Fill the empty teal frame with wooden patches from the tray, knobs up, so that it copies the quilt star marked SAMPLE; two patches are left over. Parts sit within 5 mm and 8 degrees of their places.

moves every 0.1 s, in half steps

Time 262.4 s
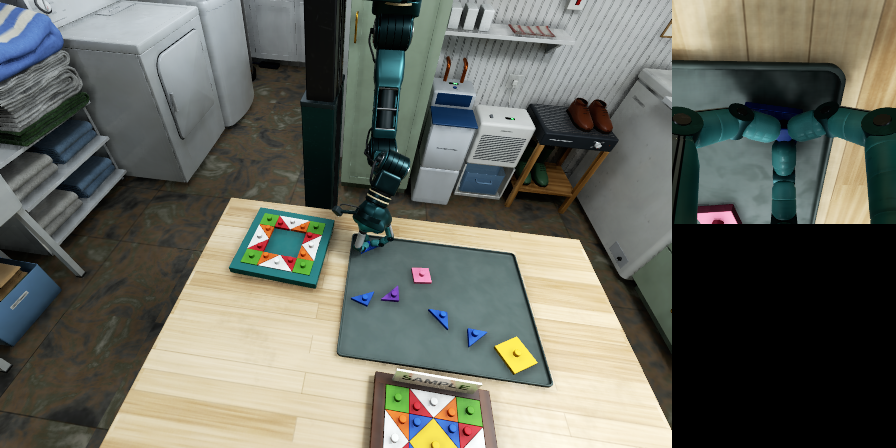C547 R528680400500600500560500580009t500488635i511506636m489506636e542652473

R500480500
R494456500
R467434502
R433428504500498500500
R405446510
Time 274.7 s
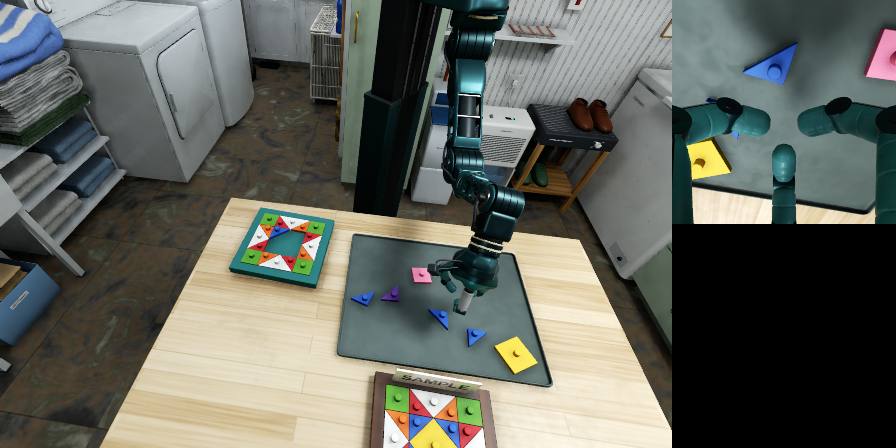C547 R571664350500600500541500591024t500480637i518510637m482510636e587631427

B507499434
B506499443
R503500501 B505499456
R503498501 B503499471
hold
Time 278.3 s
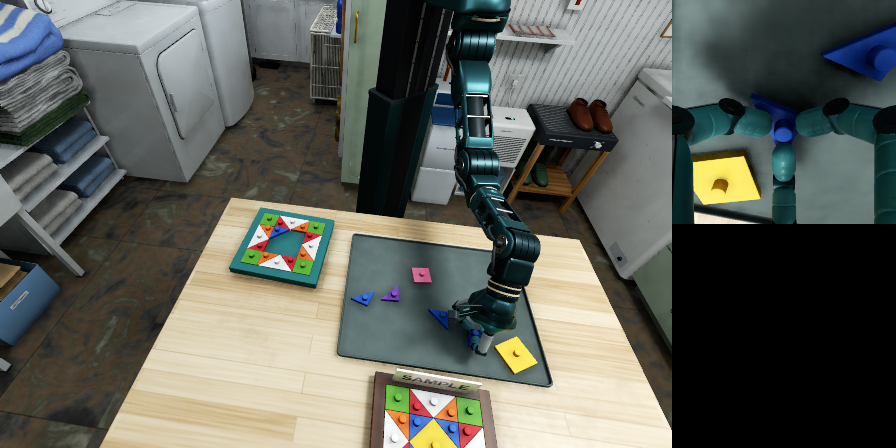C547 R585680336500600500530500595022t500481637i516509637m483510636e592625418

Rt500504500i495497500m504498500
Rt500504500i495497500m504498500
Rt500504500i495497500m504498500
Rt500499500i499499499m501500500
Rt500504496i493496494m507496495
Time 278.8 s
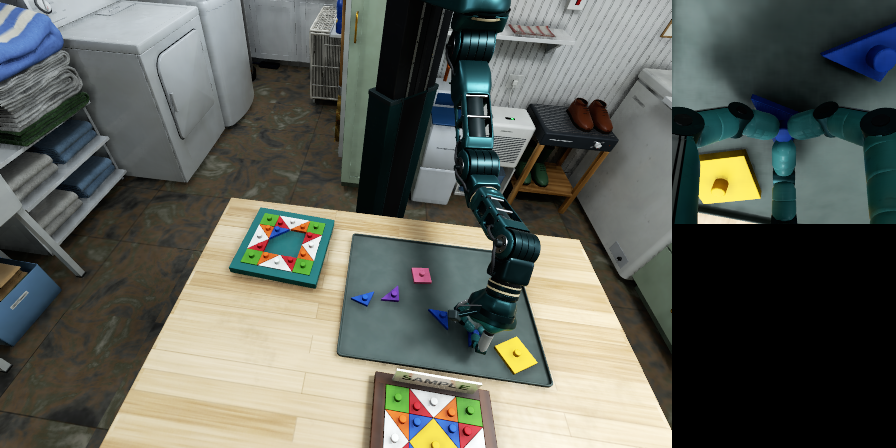C547 R585680336500600500530500595010t500487637i511506638m487507637e592625418

Rt500510492i486492487m514492488
Rt500514489i482489483m518490484
hold
R500500500t500513491
hold
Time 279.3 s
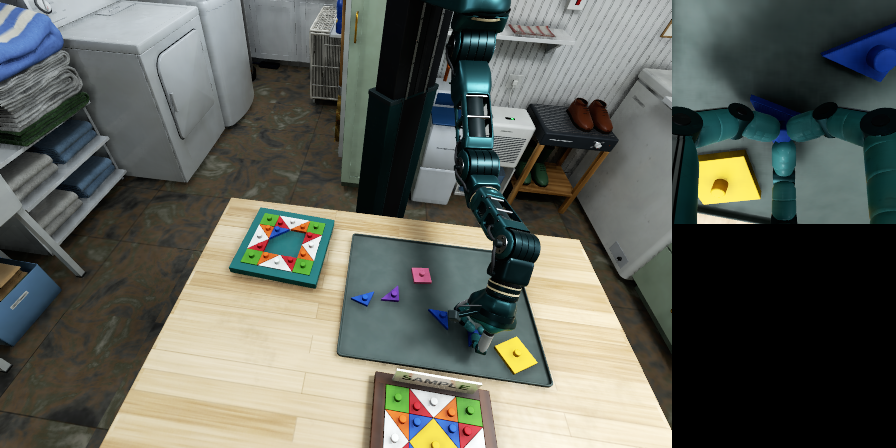C547 R585680336500600500530500595009t500487636i510506636m488507636e592625418

hold
R500482500
R496462500500502500500
R474440504500508500500
R446432510500518500500
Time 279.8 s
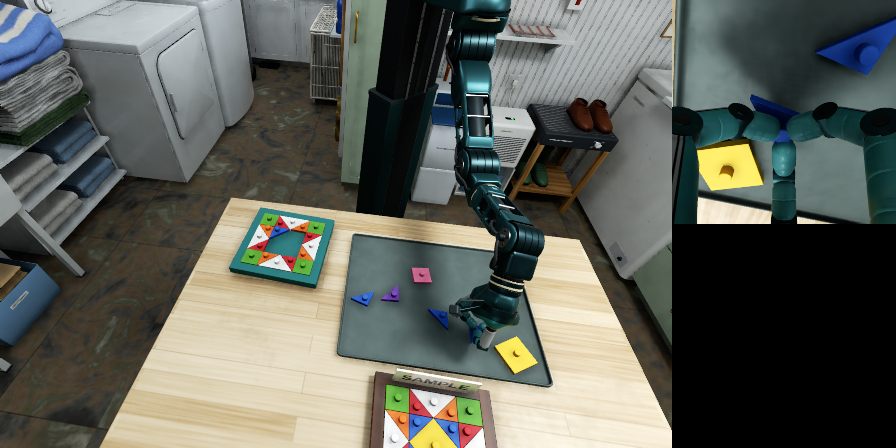C547 R583673336500600500532500595009t500487636i510506636m488507636e591624418

R418444516500526500500
R403464520502532499500
R394484525502536499500
R394492529500538500500
R396498537500538500500
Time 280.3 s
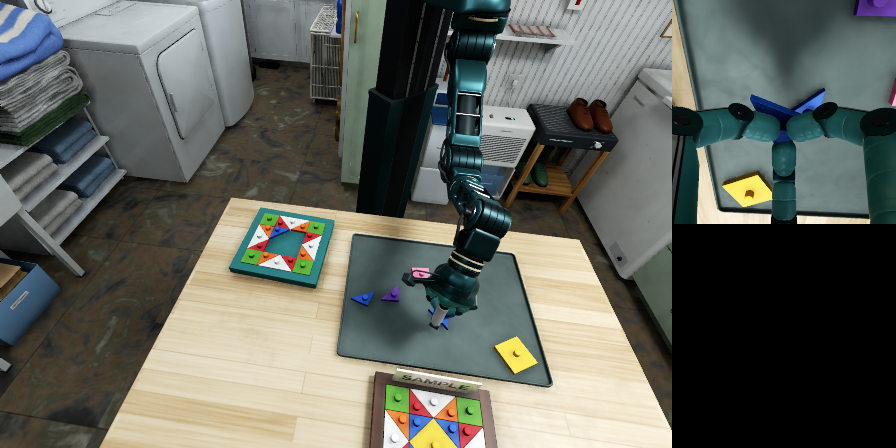C547 R562665340500600500555500584009t500487636i510506636m488507636e580624419

R397498539500536500500
R397500543501536502500
R401502548501538502500
R404500551500538500500
R405500555502538499500
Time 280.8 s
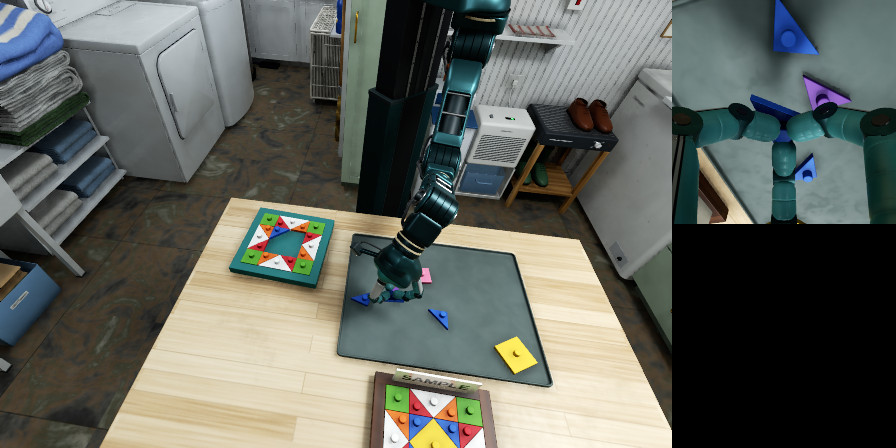C547 R536665351500600500579500561009t500487636i510506636m488507636e569625423

R409500558502538499500
R410500562501538502500
R413500565501538502500
R415500569501538502500
R421500573500538500500
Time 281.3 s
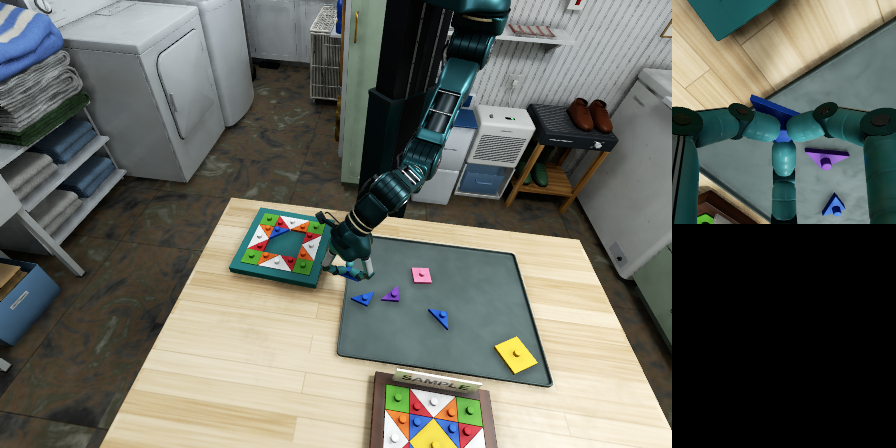C547 R510664369500600500596500528009t500487636i510506636m488507636e558627429

R423500574500538500500
R426498577502538499500
R429500578503536501500
R435502582501536502500
R437504583500538500500
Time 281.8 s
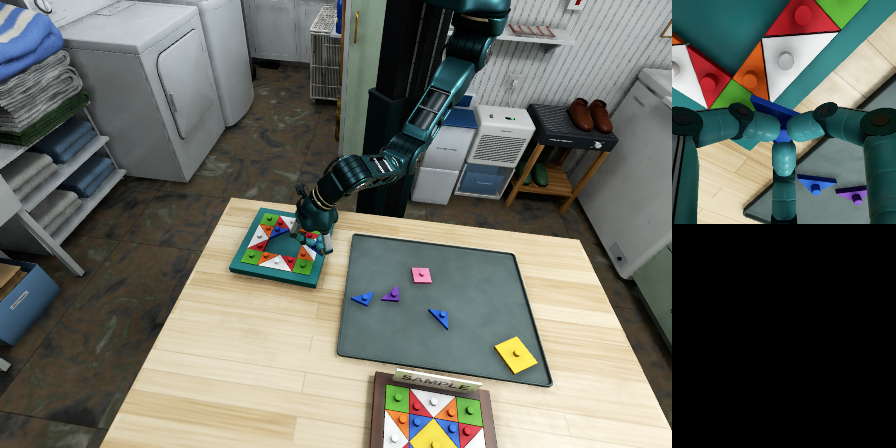C547 R492665389500600500600500495009t500487636i510506636m488507636e549628436

R444510583500538500500
R450520577502534499500
R466530558502524499500
R480530533501514502500
R494520513
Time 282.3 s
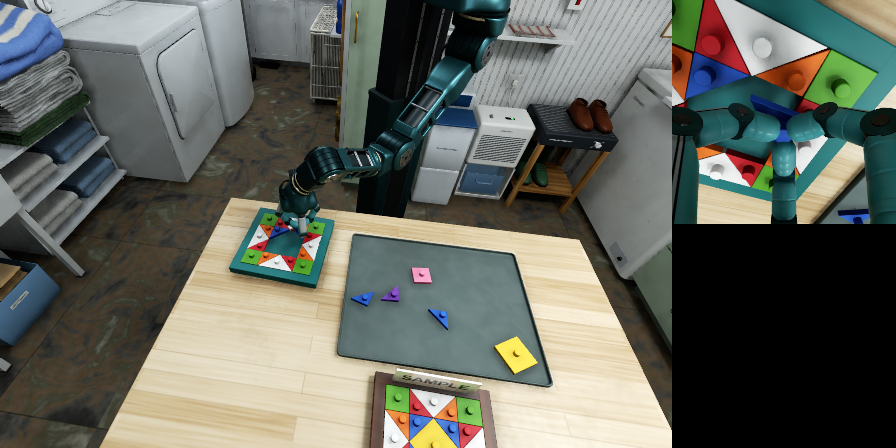C547 R481670405500600500595500470009t500487636i510506636m488507636e543631444

hold
hold
hold
hold
R500506500502498499500
R500514500t500512491m518489484
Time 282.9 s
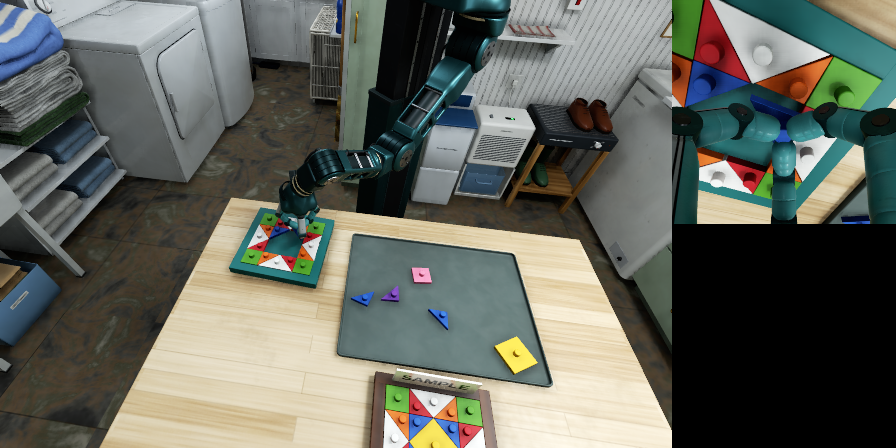C547 R481671406500600500595500470009t500488636i510506636m488507636e544631444

R499516498500498500500
R500516500
R500514500t500509494i486492489m514492488
R501512502t500508495i487492490m513492489
R500508500m513492489
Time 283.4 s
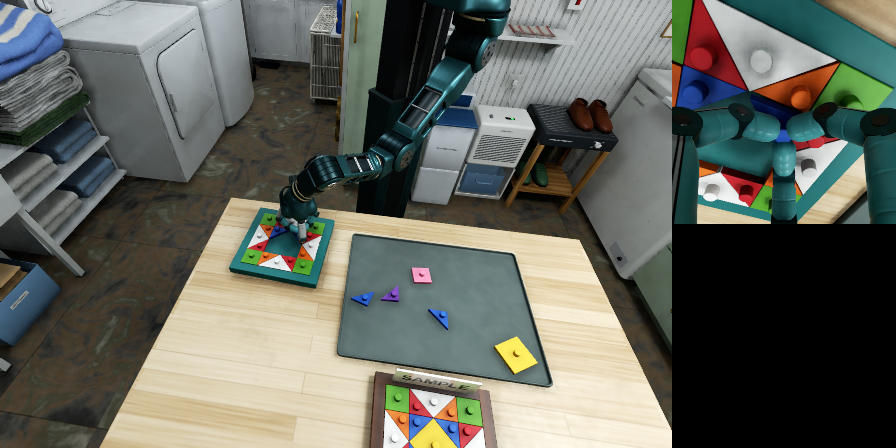C547 R481675406500600500596500471009t500487636i510506636m488507636e544632445

R501508502m513492489
R501506502
R501506502
hold
hold
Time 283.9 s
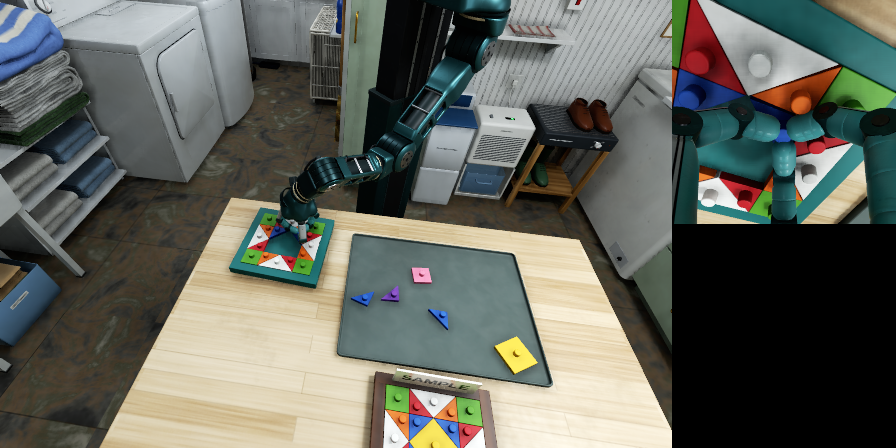C547 R481676406500600500596500471009t500487636i510506636m488507636e545633445

R503502501t500507496i490494492m511493492
R503500501t500502499i496498498m504498498
Rt500499500i501500500m499500500
R500498500t500498500
Rt500498500i502501500m498501500
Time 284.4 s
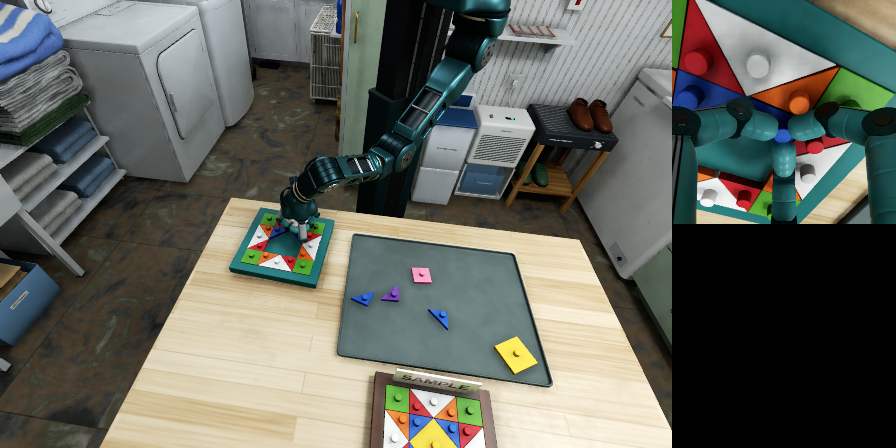C547 R481676406500600500596500471012t500486636i511506637m487507636e545633445

Rt500498500i502501500m498501500
Rt500495500i507504500m495503500
hold
Ri504503500m497502500
hold
R502496499t500499500
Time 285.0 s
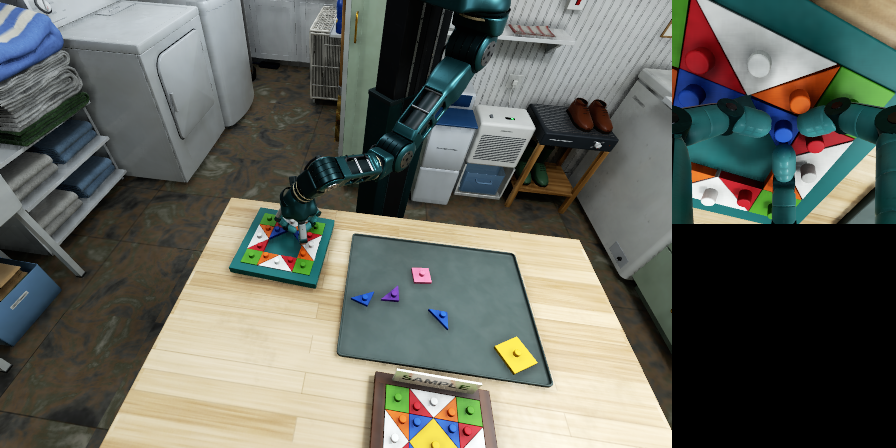C547 R481676406500600500596500471023t500480636i517510637m482510636e545633445

R503476497500498500500
R507456489500494500500
R525448463500484500500
R547452433500474500500
R566468415500466500500
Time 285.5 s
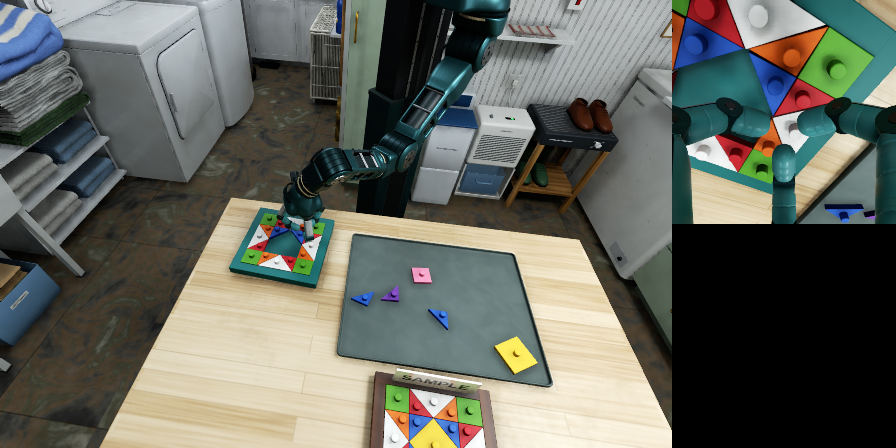C547 R485667399500600500598500481024t500480636i517510637m482510636e546630441

R573482410500462500500
R576494413499462498500
R580498418499462498500
R584500421500462500500
R587500424500462500500
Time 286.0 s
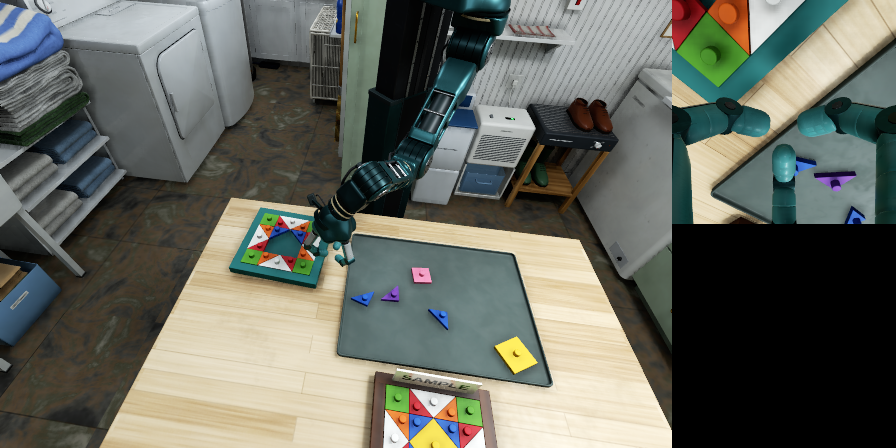C547 R505664377500600500599500515024t500480636i517510637m482510636e556629432

R591500429499464498500
R594500432499464498500
R596500436498464501500
R599498439498462501500
R601500445500462500500
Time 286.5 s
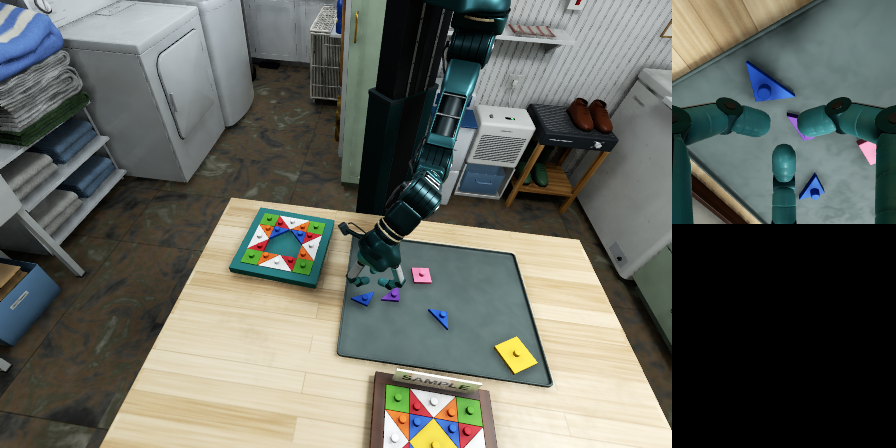C547 R529664360500600500589500546024t500480636i517510637m482510636e568629426

R603500450499462498500
R606500453499464498500
R606500458499464498500
R610498463500464500500
R609500467500464500500
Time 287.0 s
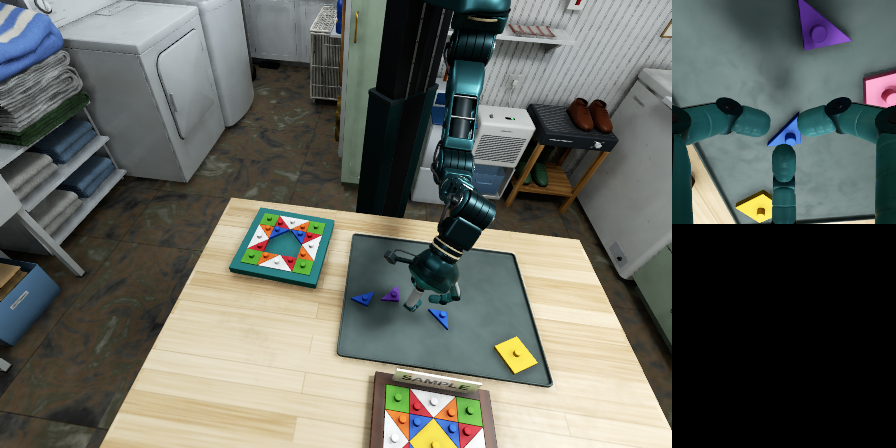C547 R556664348500600501569500572024t500480636i517510637m482510636e580628422

R613498472497464499500
R613500477499464498500
R611500482499466498500
R604500486500468500500
R583498492500474500500
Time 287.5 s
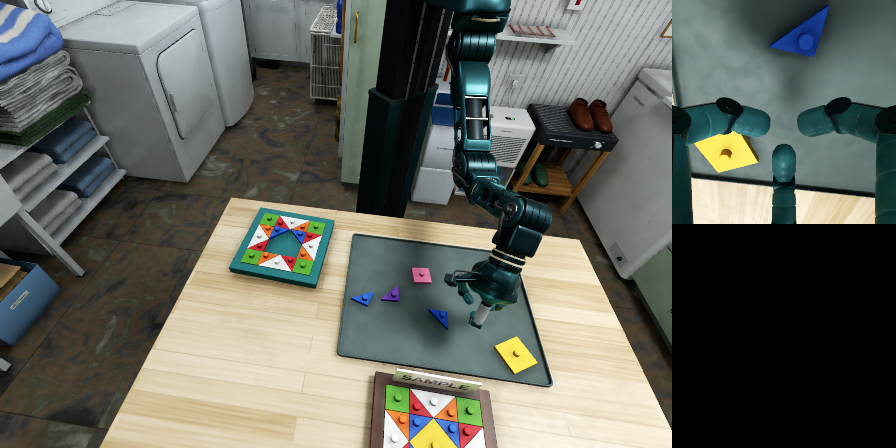C547 R585664342500600500544500590024t500480636i517510637m482510636e593628420

R558498495500482500500
R529500498499490498500
hold
R500500500
hold
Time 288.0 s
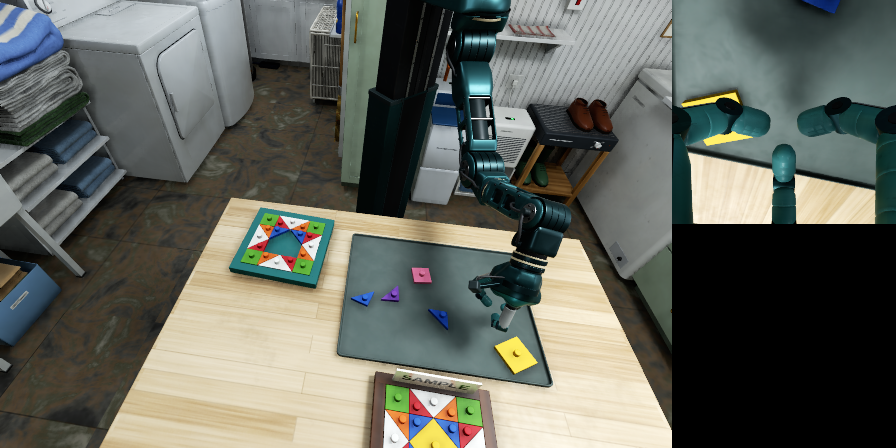C547 R593664342500600500536500593024t500480636i517510637m482510636e596628420

B500500501
B496500508
B487500520
R503498503 B478499532
B469499540
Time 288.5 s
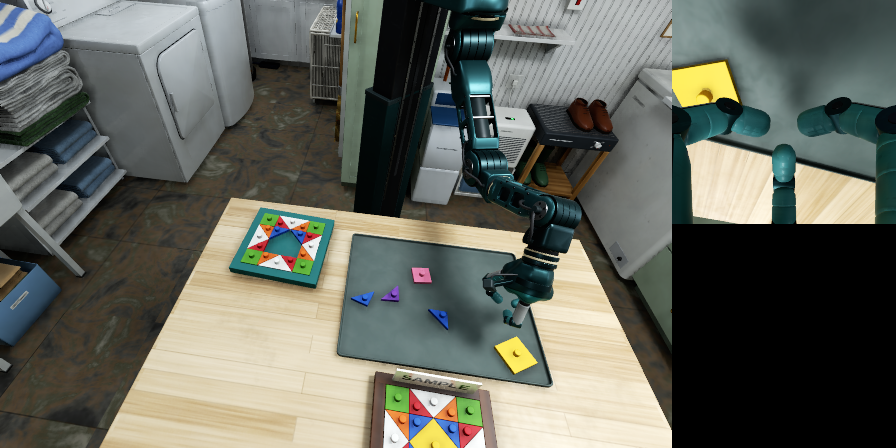C547 R602665346500600501529499596024t500480636i517510637m482510636e600628425

B462499547
B456499556
R498500501 B453498565
B451498571
R503500501 B451498572
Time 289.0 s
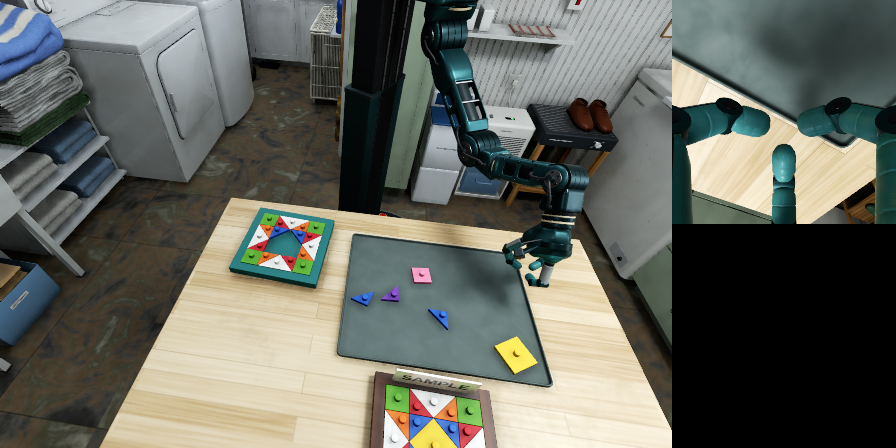C547 R623664372500600500506500600024t500480636i517510637m482510636e602628448

B452499570
B456499566
B462499558
B469500549
R501502497 B478500536
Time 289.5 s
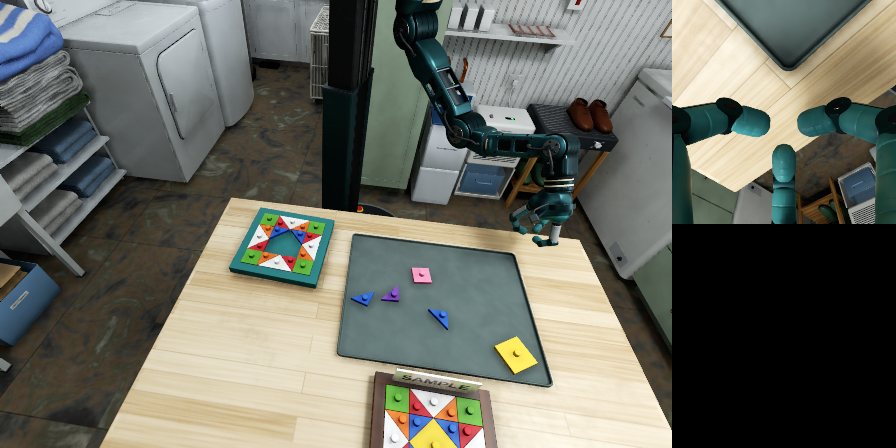C547 R637664400500600500484500599024t500480636i517510637m482510636e600628469

B487501523
R500502496 B493501509
R500502496 B489501492
B476501476
R494498500 B460502459
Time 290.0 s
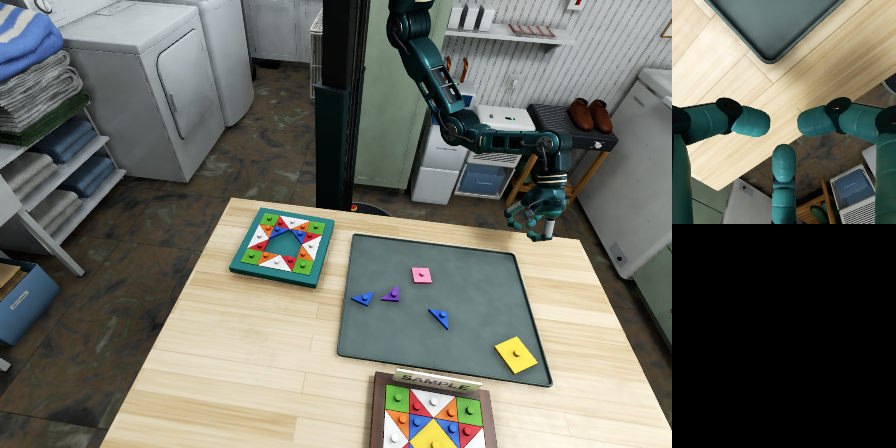C547 R632665403499600501483499599024t500480636i517510637m482510636e593628472

R485492501 B447503446
B440504439
B440504439
R503500501 B445504444
B454503454
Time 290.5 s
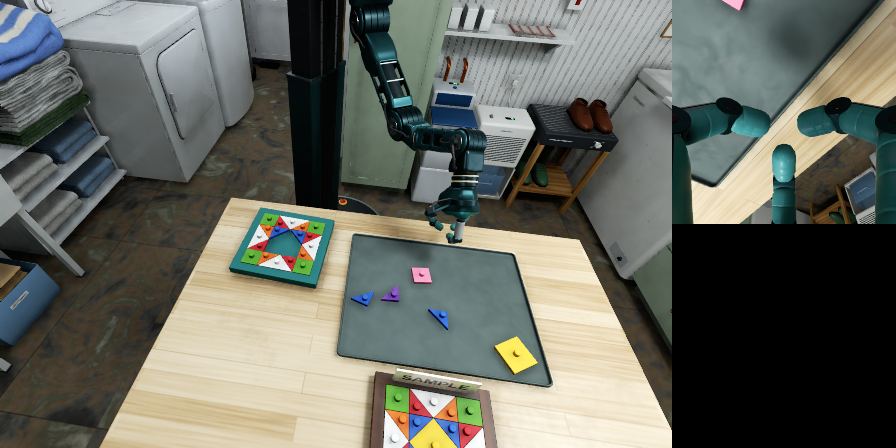C547 R574664399500600500503500600024t500480636i517510637m482510636e553628475

B467502469
R506502500 B484501486
R510504498 B501501492
B518501485
R507506495 B532500467
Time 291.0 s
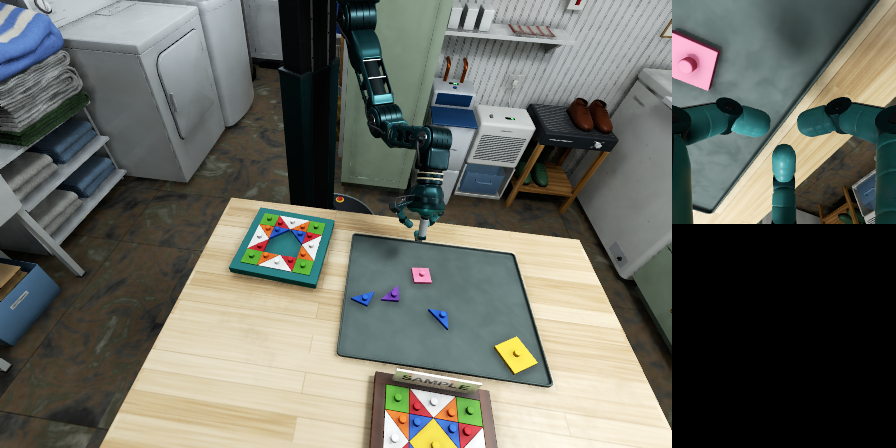C547 R559664399501600500510500599024t500480636i517510637m482510636e542628476

B545499450
R496502495 B555498439
B562497433
B565496429
R500502500500502500500 B565496429
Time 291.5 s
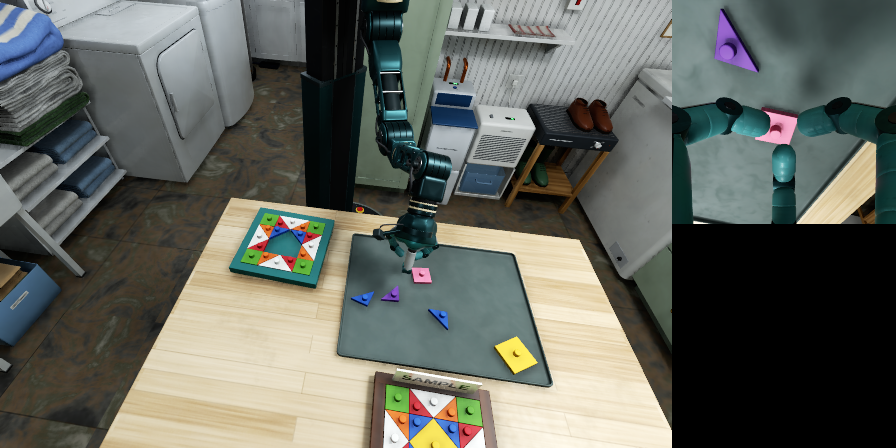C547 R547664372500600500530500595024t500480636i517510637m482510636e546628451

B561496434
B554497441
R496498501 B544498452
R499496503 B532498467
R501496504 B517499481
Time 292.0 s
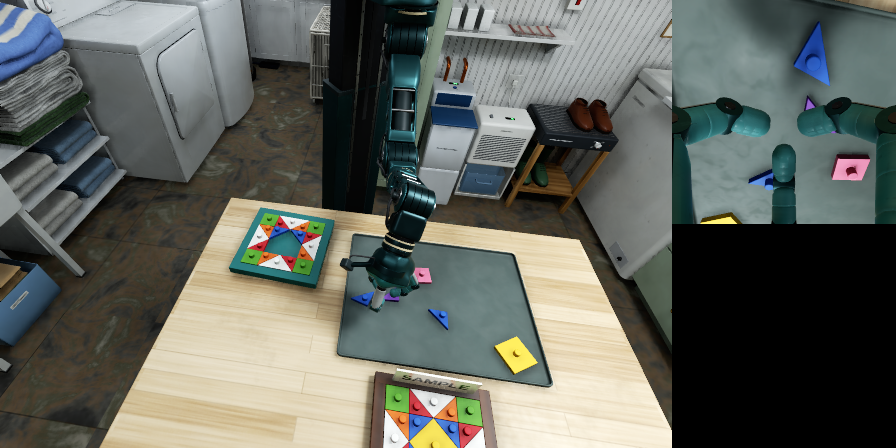C547 R532665351500600500547499588024t500480636i517510637m482510636e544628428

hold
R502496506498498501500
hold
hold
hold
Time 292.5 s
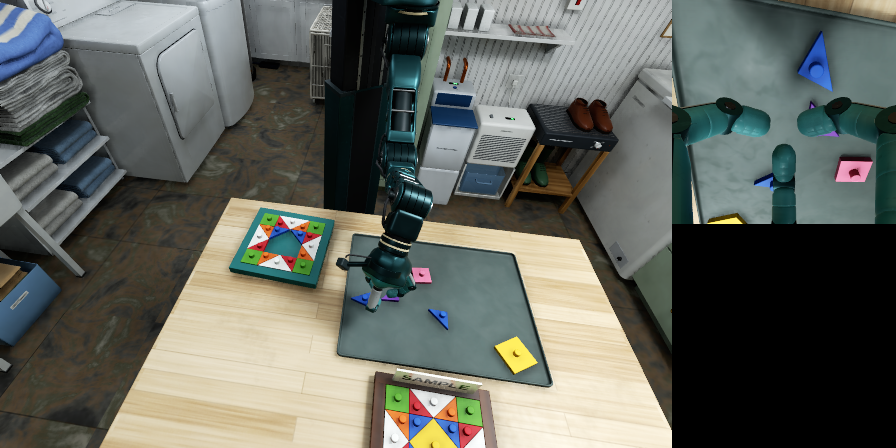C547 R530664350500600500548500588024t500480636i517510637m482510636e544628427

hold
hold
hold
hold
hold
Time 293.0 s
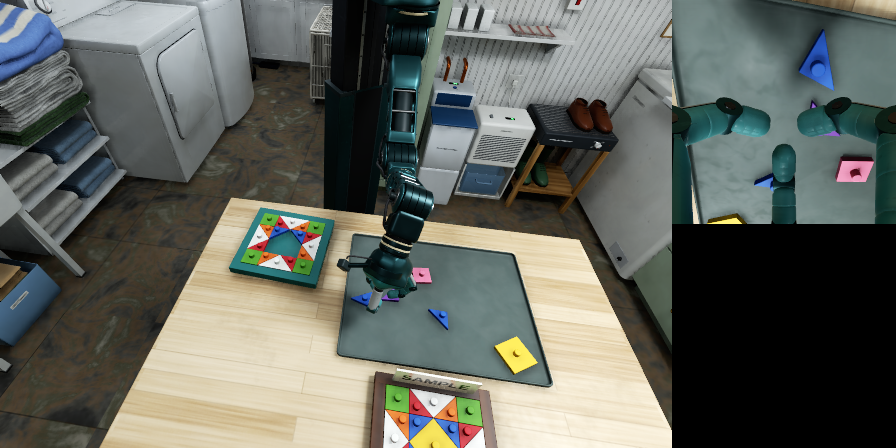C547 R530664349500600500548500588024t500480636i517510637m482510636e545628427

R524500495500494500500
R548500492500486500500
R577500490500476500500
R594502488500472500500
R607504490500470500500
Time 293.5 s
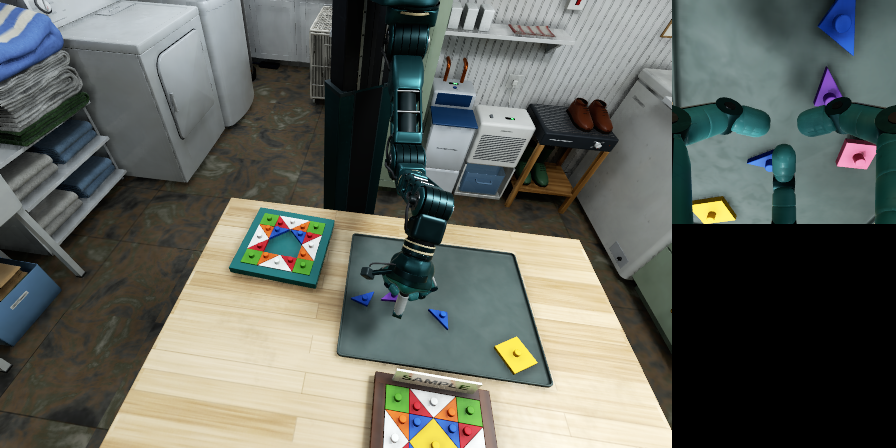C547 R544665347500600500535500594024t500480636i517510637m482510636e551628427

R607508494500470500500
R600518499502470499500
R586528502502474499500
R558534502500482500500
R533534503499490498500
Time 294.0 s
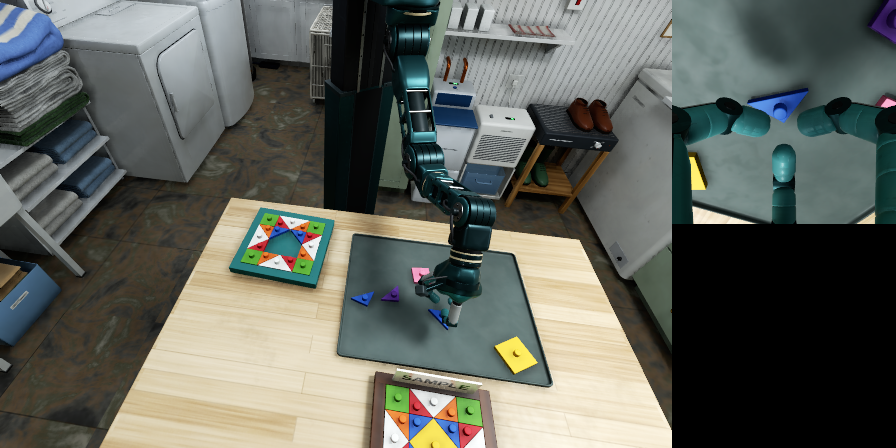C547 R567670347499600501512499599024t500480636i517510637m482510636e561628427

R511522502
hold
hold
hold
R500512500
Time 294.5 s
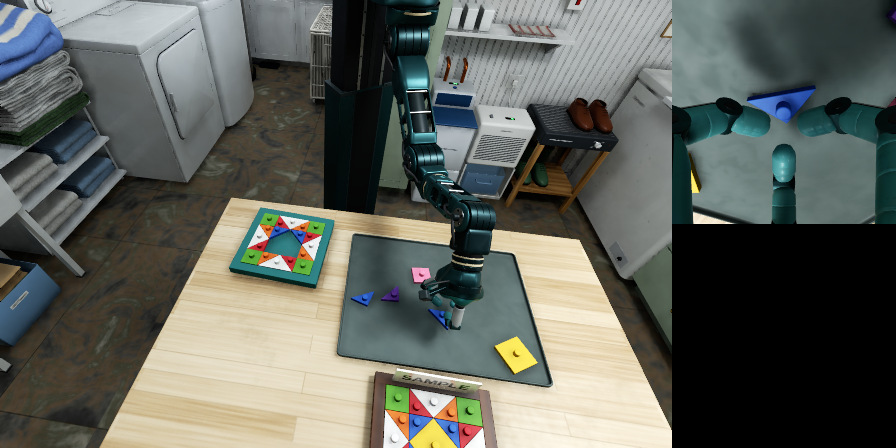C547 R569672347500600501511499599024t500480636i517510637m482510636e561629428

R500526500
R500532500
R500528500
R500520500
R500514500
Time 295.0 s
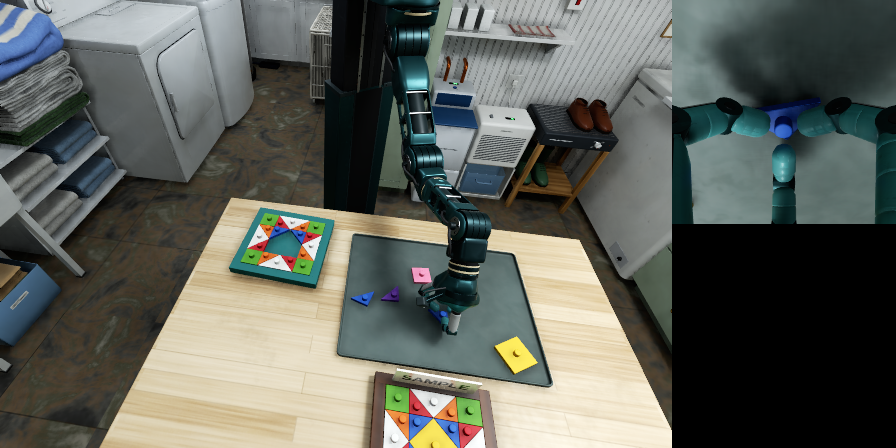C547 R569679347500600501511499599024t500480636i517510637m482510636e561630429

R500506500498500501500
R500502500
hold
Rt500503500i497498500m502499500
Rt500505500i495497500m504498500
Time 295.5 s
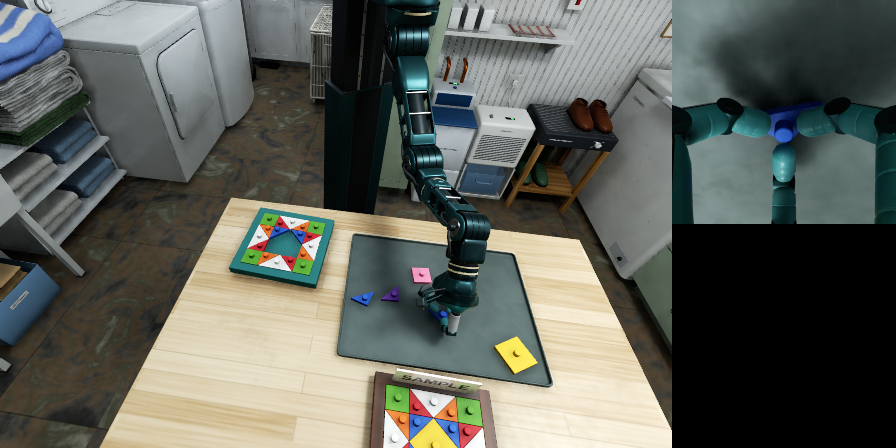C547 R569680347500600500511500599022t500481636i516509637m483510636e561630429

hold
Rt500504500i495497499m504498500
Rt500504500i495497500m504498500
Rm504498500
Rt500499500i499500500m501500500
Rt500504497i493496494m507496495
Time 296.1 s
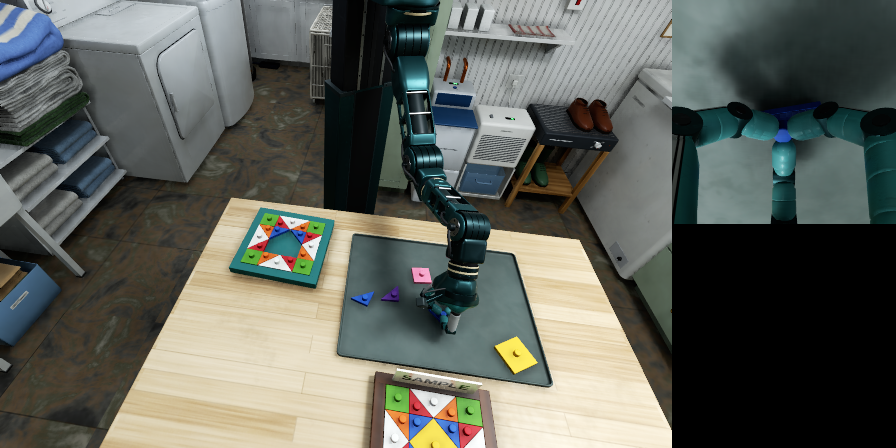C547 R569680347500600500511500599011t500486637i511506637m487507637e561630429

Rt500510492i486492487m514492488
Rt500514490i482490483m518490484
hold
Rt500512491
hold
Rt500511492i485491486m516491486
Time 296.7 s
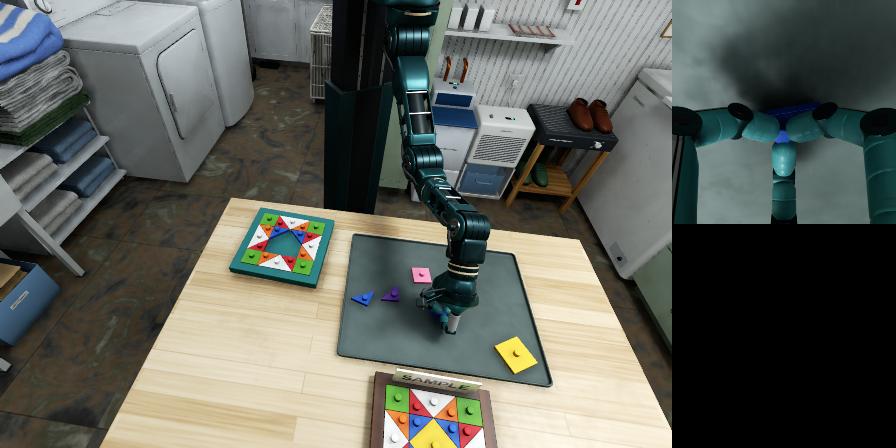C547 R569680347500600500511500599009t500487635i510506636m488507636e561630429

Rt500508494i488493490m512493490
R500496500
R500480500
R496458500500502500500
R470436501500512500500
R441428503500524500500
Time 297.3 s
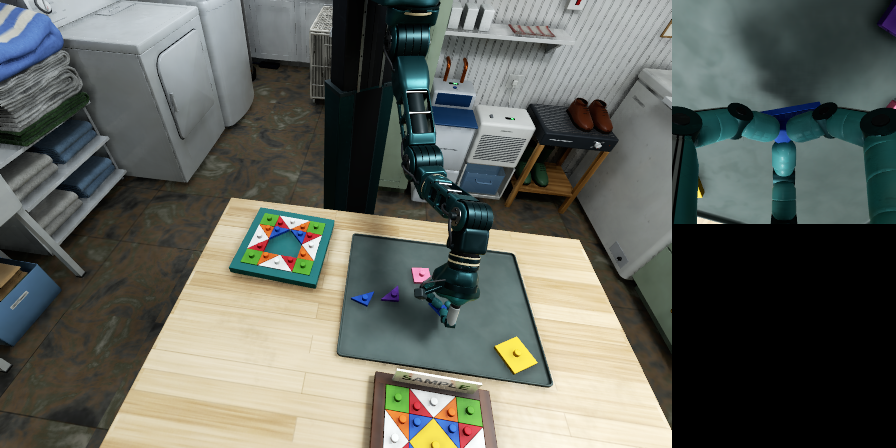C547 R565670347500600500516500599009t500487635i510506636m488507636e560629428

R419444505500534500500t500509494i487492489m513492489
R407470509503538501500t500510493i485491487m515491487
R403490515503540501500t500511492i484490486m517490486
R404496517500540500500
R405500521500542500500t500510493i485491487m515491487
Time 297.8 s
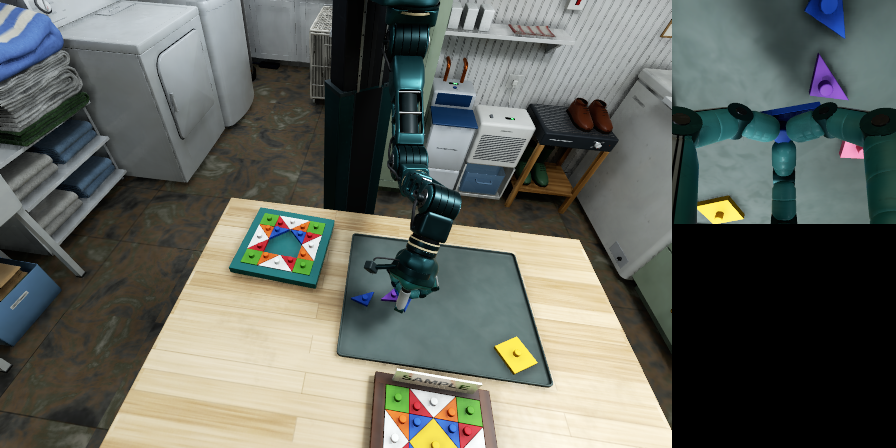C547 R541664350500600500549500587009t500487635i510506636m488507636e551629428

R407500525501542502500t500508495i488493490m512493490
R411500529501540502500
R411498531501540502500
R413500535500540500500
R414500539500540500500
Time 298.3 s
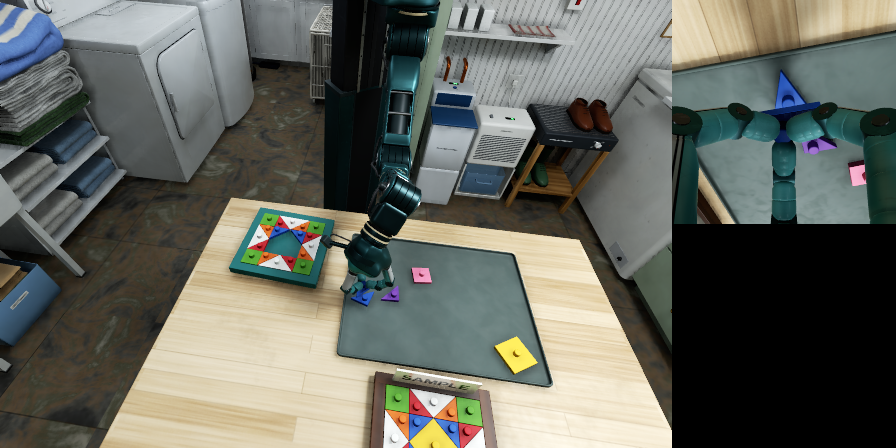C547 R518664358500600500577500564009t500487635i510506636m488507636e542631430

R417500542501540502500
R420498543501540502500
R423500546502540499500
R425500550502540499500
R425500552501542502500
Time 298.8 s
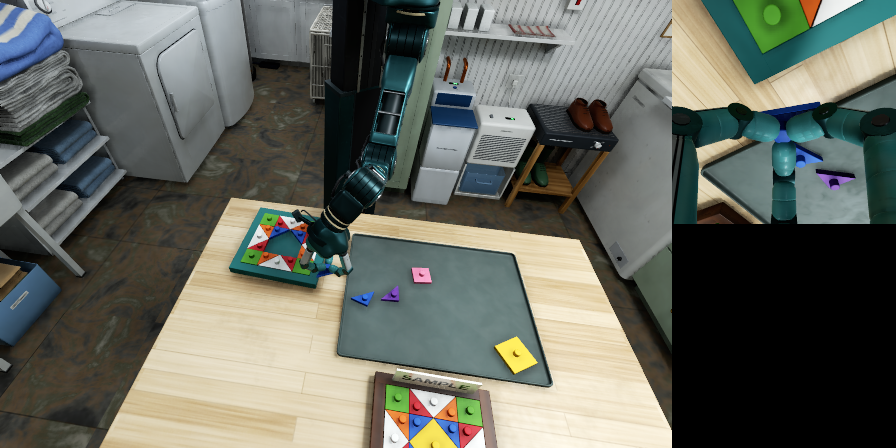C547 R498664370500600500594500533009t500487635i510506636m488507636e533633433

R431500554501542502500
R434500557500540500500
R436502558500540500500
R441510559502540499500
R446518555503538501500
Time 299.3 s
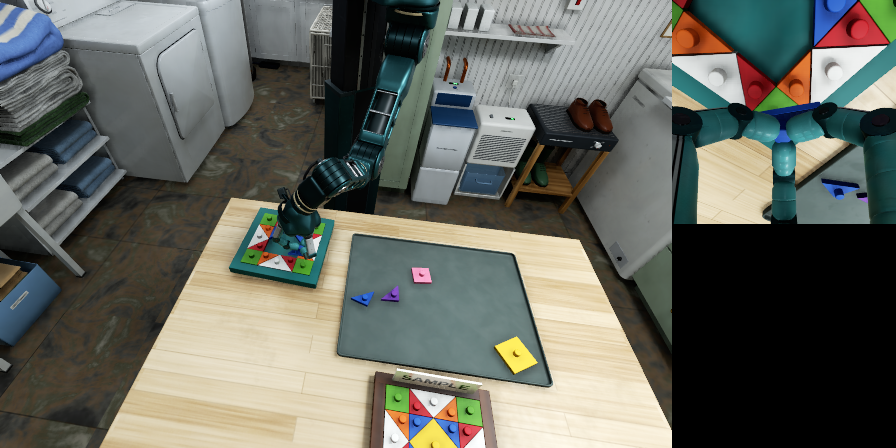C547 R482666385500600500600500497009t500487635i510506636m488507636e525636438

R461528543503528501500
R478532527500516500500
R492522512500506500500
hold
R500500500501500502500
